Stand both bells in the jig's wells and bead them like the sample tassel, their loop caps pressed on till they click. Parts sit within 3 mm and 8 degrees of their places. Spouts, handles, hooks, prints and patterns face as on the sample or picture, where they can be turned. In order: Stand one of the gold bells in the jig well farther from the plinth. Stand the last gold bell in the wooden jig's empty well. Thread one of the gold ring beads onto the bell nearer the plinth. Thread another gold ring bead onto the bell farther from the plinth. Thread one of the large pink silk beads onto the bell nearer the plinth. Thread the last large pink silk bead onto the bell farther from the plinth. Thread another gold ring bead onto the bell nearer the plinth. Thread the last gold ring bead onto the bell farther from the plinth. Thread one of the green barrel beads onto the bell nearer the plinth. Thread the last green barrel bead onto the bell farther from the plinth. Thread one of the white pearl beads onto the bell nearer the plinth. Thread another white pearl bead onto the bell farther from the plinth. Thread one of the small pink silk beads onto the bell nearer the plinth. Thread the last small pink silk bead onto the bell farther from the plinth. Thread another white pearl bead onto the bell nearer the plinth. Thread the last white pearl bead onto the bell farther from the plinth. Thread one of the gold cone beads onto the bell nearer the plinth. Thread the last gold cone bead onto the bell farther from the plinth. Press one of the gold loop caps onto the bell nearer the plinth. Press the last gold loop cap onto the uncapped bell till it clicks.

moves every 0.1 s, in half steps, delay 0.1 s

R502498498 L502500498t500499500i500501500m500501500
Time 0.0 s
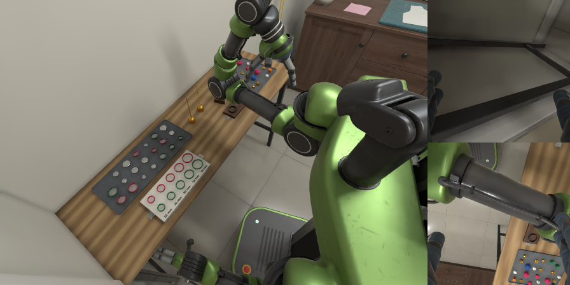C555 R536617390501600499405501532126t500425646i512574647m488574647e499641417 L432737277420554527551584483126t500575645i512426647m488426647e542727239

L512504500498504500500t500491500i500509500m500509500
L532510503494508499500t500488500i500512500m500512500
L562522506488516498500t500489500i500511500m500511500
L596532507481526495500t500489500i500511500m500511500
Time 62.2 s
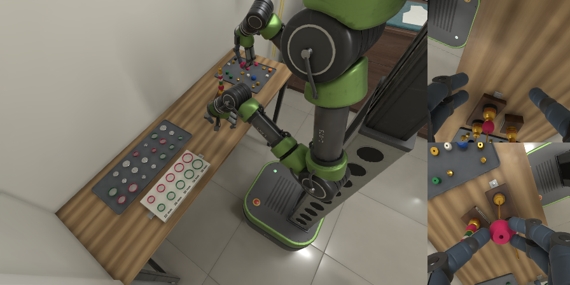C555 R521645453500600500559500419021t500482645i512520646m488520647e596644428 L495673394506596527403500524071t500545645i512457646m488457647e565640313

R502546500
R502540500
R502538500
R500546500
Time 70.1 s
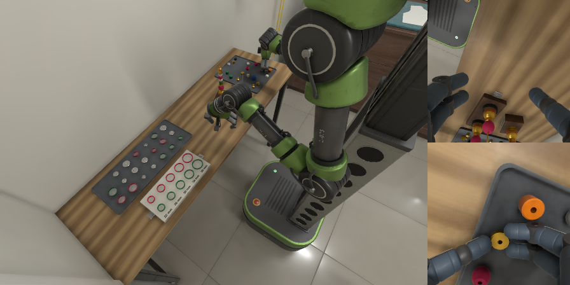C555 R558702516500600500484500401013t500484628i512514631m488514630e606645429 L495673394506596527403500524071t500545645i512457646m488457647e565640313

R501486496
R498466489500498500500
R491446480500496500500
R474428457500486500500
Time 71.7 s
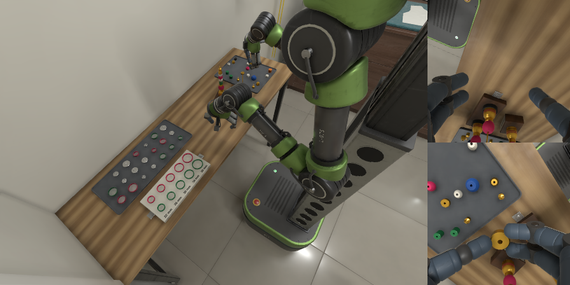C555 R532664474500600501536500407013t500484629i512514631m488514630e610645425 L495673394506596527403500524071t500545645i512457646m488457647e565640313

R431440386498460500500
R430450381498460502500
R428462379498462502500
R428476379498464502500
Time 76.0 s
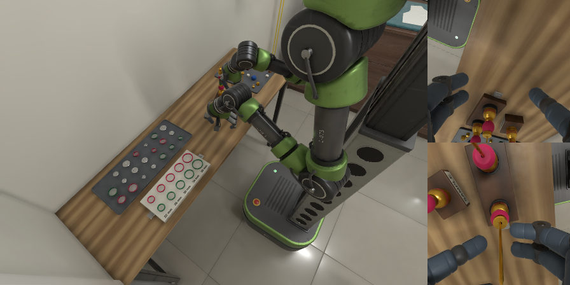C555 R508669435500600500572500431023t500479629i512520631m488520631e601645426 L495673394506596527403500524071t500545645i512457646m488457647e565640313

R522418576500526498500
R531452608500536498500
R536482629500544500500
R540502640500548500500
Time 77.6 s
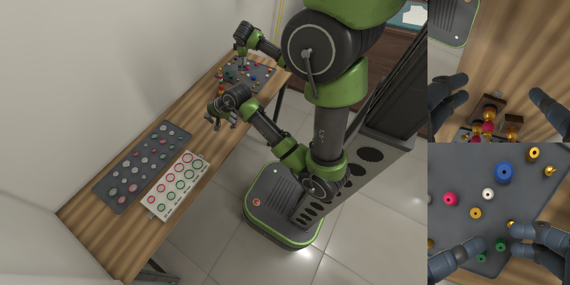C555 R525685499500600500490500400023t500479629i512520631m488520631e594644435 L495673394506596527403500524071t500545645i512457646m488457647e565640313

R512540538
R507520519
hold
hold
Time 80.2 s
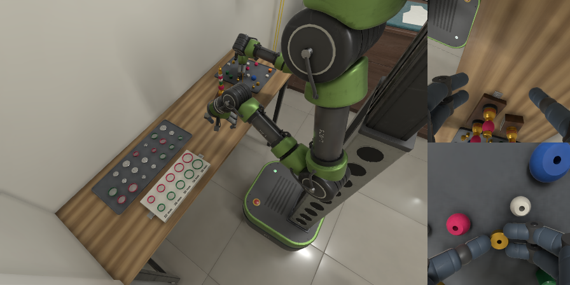C555 R527702508500600501477501403013t500483629i512513631m488514631e591643439 L495673394506596527403500524071t500545645i512457646m488457647e565640313

hold
hold
R503494496
R503484496
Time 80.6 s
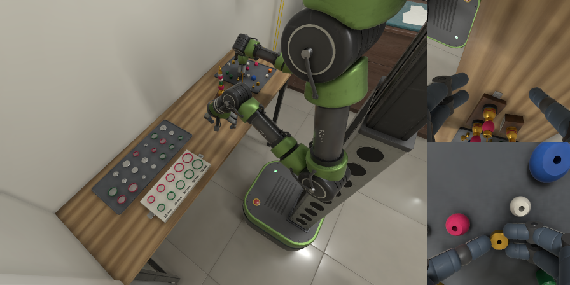C555 R527702508500600501477501403013t500484629i512513631m488514631e591643439 L495673394506596527403500524071t500545645i512457646m488457647e565640313

R502464490
R499442480500494500500
R497422455500480500500
R495408430500466500500
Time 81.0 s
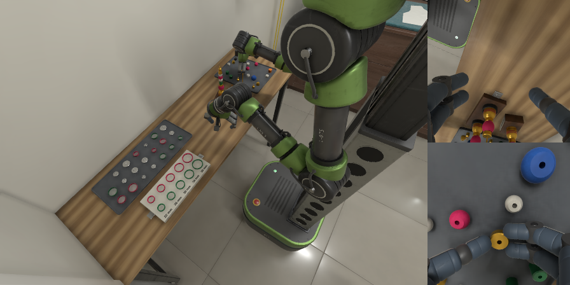C555 R527697506500600500478500402013t500484629i512513631m488514631e592643438 L495673394506596527403500524071t500545645i512457646m488457647e565640313

R492400410500456500500
R492398395498450500500
R491398391498448500500
R491398389498446500500
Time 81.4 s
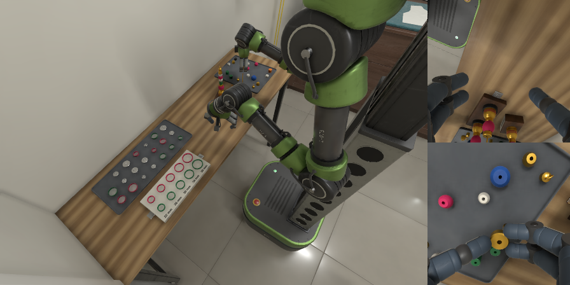C555 R525682493500600501500501400013t500484629i512513631m488514631e597644433 L495673394506596527403500524071t500545645i512457646m488457647e565640313

R491400389500446500500
R491402391498446500500
R492410397498448500500
R491416403498448500500
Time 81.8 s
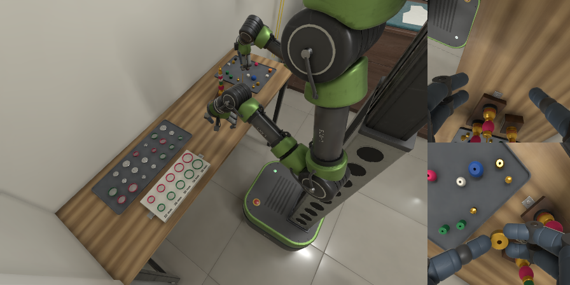C555 R523666477500600500528500404013t500484629i512513631m488514631e601645429 L495673394506596527403500524071t500545645i512457646m488457647e565640313

R493424402498454500500
R494432400498460500500
R495452408500466500500
R494472422500472500500
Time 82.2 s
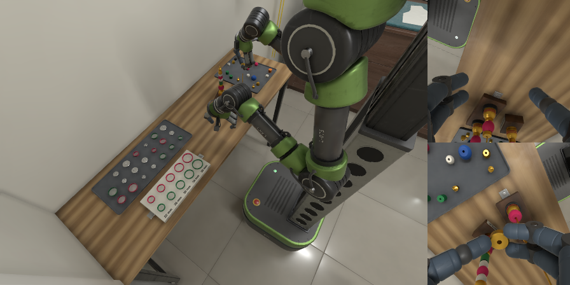C555 R522655462500600500550500414013t500484629i512513631m488514631e601645428 L495673394506596527403500524071t500545645i512457646m488457647e565640313

R496488447
hold
hold
hold
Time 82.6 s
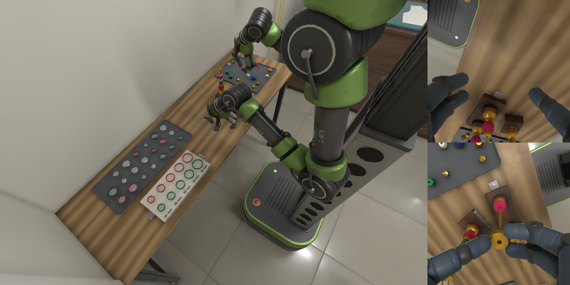C555 R521653454500600500559500419013t500484629i512513631m488514631e601645427 L495673394506596527403500524071t500545645i512457646m488457647e565640313

R502500498498500500500
hold
hold
R502514498
R502526498
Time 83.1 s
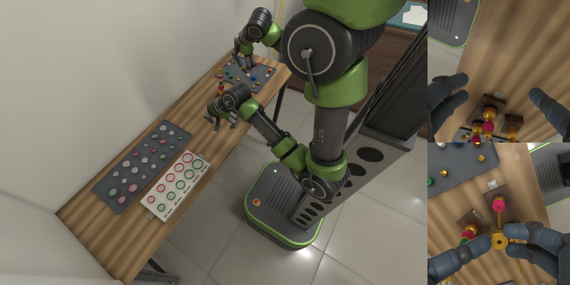C555 R521653453500600500559499419013t500484629i512513631m488514631e601645427 L495673394506596527403500524071t500545645i512457646m488457647e565640313

R502534498
R502534498
R502534498
R502538498
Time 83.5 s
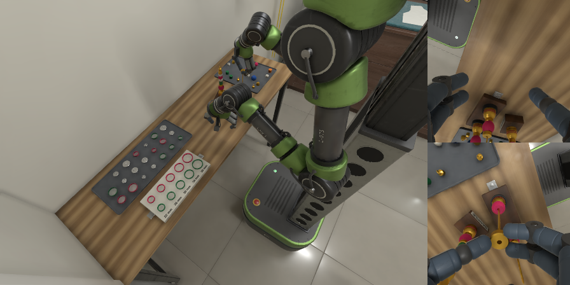C555 R521657453501600499559499419013t500484629i512513631m488514631e604645427 L495673394506596527403500524071t500545645i512457646m488457647e565640313

R502552498
R500568500
R500582500
R502586500
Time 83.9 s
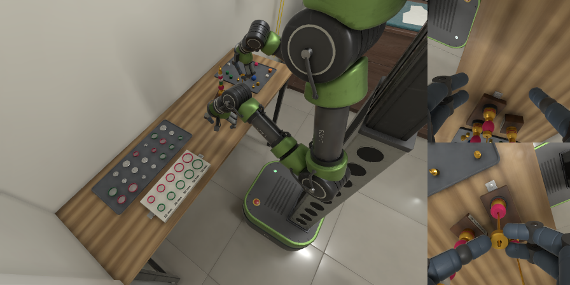C555 R521664453501600499559499419013t500484629i512513631m488514631e608645426 L495673394506596527403500524071t500545645i512457646m488457647e565640313

R502574498
R502558498t500502499i500498499
R502538498t500501500i500499500m500499500
Rt500499500i500501500m500501500
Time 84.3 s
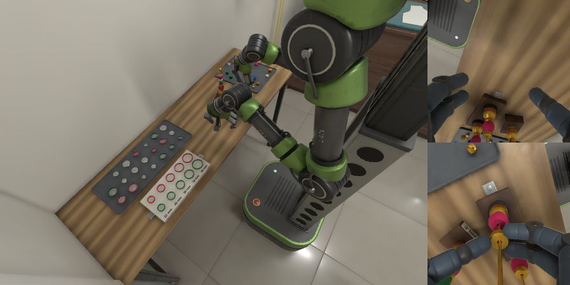C555 R521676453501600499559499419013t500484629i512513631m488514631e612645426 L495673394506596527403500524071t500545645i512457646m488457647e565640313

Rt500498500i500502500m500502500
Rt500496500i500504500m500504500
Rm500504500
Rt500498500i500504500
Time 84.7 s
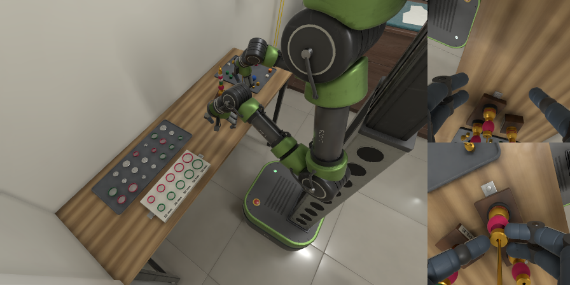C555 R521679453500600499559499419016t500482629i512515631m488516631e613645425 L495673394506596527403500524071t500545645i512457646m488457647e565640313

Rm500502500
hold
Rm500501500
Rt500493507i500507506m500507506
Rt500476516i500523515m500523515
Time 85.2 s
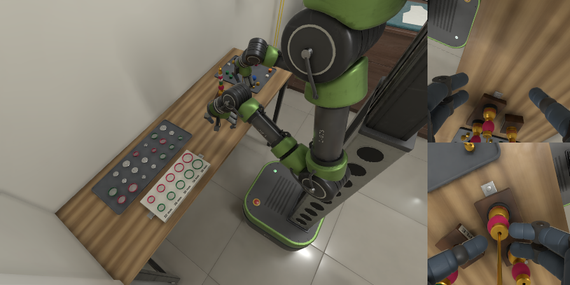C555 R521679453500600499559499419022t500480629i512519631m488519631e613645425 L495673394506596527403500524071t500545645i512457646m488457647e565640313

Rt500457517i500542516m500542516
Rt500456510i500547509m500547509
Rt500471502
Rt500484498i500517498m500517498
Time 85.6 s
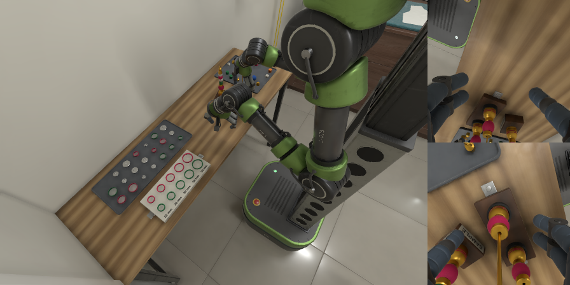C555 R521679453500600499559499419098t500441648i512557649m488557648e613645425 L495673394506596527403500524071t500545645i512457646m488457647e565640313

Rt500493498
hold
R500496500t500503500i500497500m500496500
R502478500t500512500i500489500m500488500
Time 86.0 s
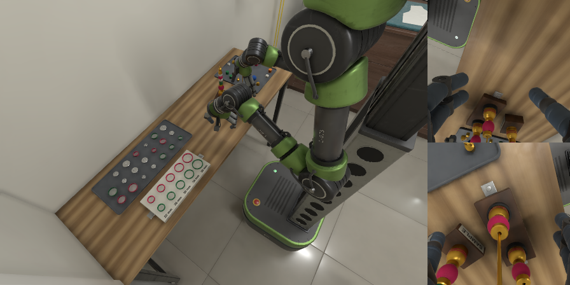C555 R521679453500600499559499419126t500426646i512573647m488573647e613645425 L495673394506596527403500524071t500545645i512457646m488457647e565640313

R502452498i500489500
R502416498t500510499i500490499m500489499
R502384500t500510499i500490499m500489499
R499362508t500511500i500490500m500489500
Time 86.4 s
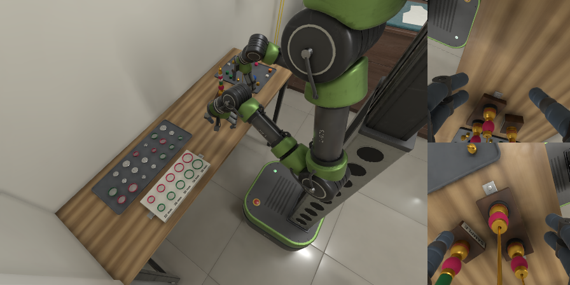C555 R521674453500600499559499419106t500438646i512561647m488561647e612645426 L495673394506596527403500524071t500545645i512457646m488457647e565640313

R494360523t500512500i500489500m500488500
R485382556500502500500t500512500i500488500m500487500
R476416589500506500500t500512500i500489500m500488500
R467468614502508500500t500512500i500488500m500488500
